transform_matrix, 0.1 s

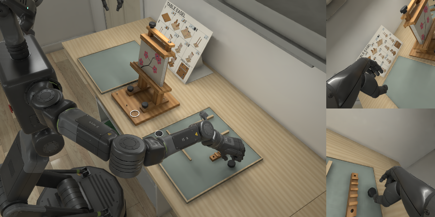R 556 -561 940, 18 -10 -98, 84 -50 21, 26, tips 15 19 124, 15 75 126, 6 44 74, -10 40 66, -22 39 60. L 497 343 1191, 0 0 -100, -87 50 0, 37, tips 15 -21 124, 21 -73 125, 4 -73 125, -12 -73 122, -27 -75 109. Base. Camera -40 -1010 1887, 37 61 -70, 85 -53 0
right matrix: 0.513 0.839 0.181 0.556 0.858 -0.503 -0.103 -0.561 0.004 0.209 -0.978 0.940; gripper: 0.026; thumb: 0.015 0.019 0.124; index: 0.015 0.075 0.126; middle: 0.006 0.044 0.074; ring: -0.010 0.040 0.066; little: -0.022 0.039 0.060
left matrix: -0.501 -0.865 0.001 0.497 -0.865 0.501 0.004 0.343 -0.004 0.001 -1.000 1.191; gripper: 0.037; thumb: 0.015 -0.021 0.124; index: 0.021 -0.073 0.125; middle: 0.004 -0.073 0.125; ring: -0.012 -0.073 0.122; little: -0.027 -0.075 0.109
base: 0.000 0.000 0.000

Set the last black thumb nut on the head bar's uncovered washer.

right matrix: 0.514 0.837 0.187 0.555 0.858 -0.502 -0.108 -0.560 0.004 0.216 -0.976 0.919; index: 0.016 0.075 0.126; middle: 0.006 0.044 0.073; little: -0.022 0.039 0.059
left matrix: -0.501 -0.865 0.001 0.497 -0.865 0.501 0.003 0.343 -0.003 0.000 -1.000 1.191; index: 0.021 -0.072 0.125; ring: -0.012 -0.074 0.122; little: -0.028 -0.075 0.109
